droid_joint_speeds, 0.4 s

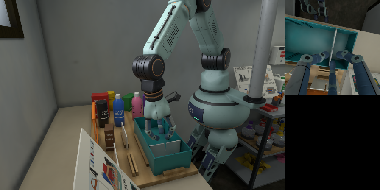R joints -30 39 92 3 56 -42, 410 273 130, -22 -2 -98, 32 94 -9, 22, tips 0 -19 146, 17 10 146, -16 9 146. Torso joints 303. Base. Camera 616 726 455, -27 -90 -33, -96 29 0

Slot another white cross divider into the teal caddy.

[0.04, 0.01, -0.13, -0.06, 0.03, 0.73, 0.84, 0.000, 0.000, 0.000, 0.000, 0.000, 0.000, 0.000, 0.000, 0.000, 0.000, 0.000, 0.000, 0.000]
